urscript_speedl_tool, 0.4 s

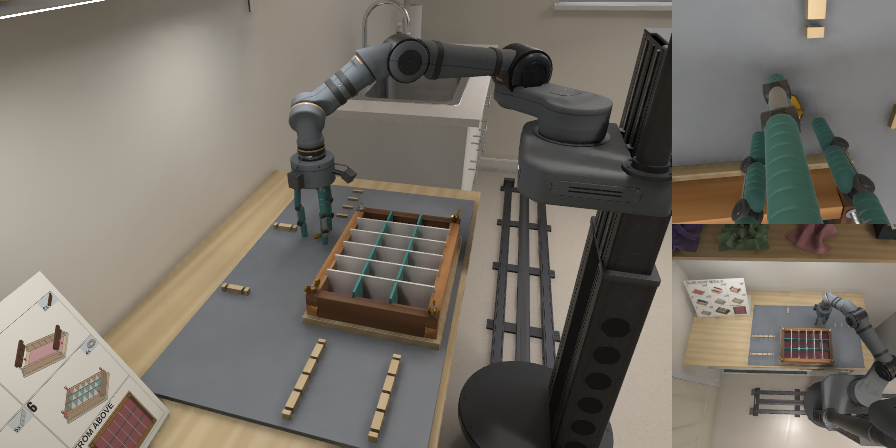R -62 635 1054, 3 100 -2, -37 3 93, 59. Base. Camera 671, -2 50 86, 100 3 0

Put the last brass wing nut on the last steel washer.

speedl(in_tool([0.014, -0.011, 0.005, -0.04, 0.05, 1.59]), a=5)
rq_move(137)
set_base([0.000, 0.000, 0.000])
